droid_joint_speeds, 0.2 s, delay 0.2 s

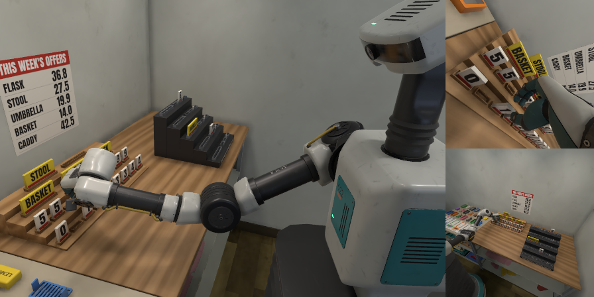R joints 59 -9 49 -40 -69 12, 720 -237 81, -1 -45 -90, 98 -18 7, 19, tips 15 30 125, 24 64 125, 7 64 126, -10 40 66, -22 39 60. Torso joints 267. Base. Camera 317 429 619, 1 -90 -44, -99 -6 9

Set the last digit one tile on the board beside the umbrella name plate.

[-0.05, 0.01, -0.10, -0.03, 0.12, 0.10, 0.88, 0.000, 0.030, -0.005, 0.000, -0.020, 0.000, -0.005, -0.030, -0.005, 0.000, 0.000, 0.000, 0.000, 0.000, 0.000, 0.000, 0.000, 0.000, 0.00]
